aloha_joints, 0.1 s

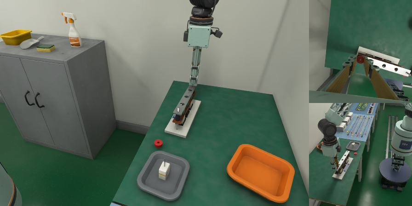R joints 42 50 83 0 47 45, 701 -597 138, 0 0 -100, -100 -6 0, 28. Torso joints 148. Base. Camera -114 -667 543, 79 25 -56, 30 -95 0
[0.728, 0.866, 1.454, 0.001, 0.825, 0.782, 0.16, 0.148, 0.000, 0.000, 0.000]

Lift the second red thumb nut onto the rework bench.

[0.727, 0.866, 1.452, 0.000, 0.826, 0.437, 0.00, 0.148, 0.000, 0.000, 0.000]
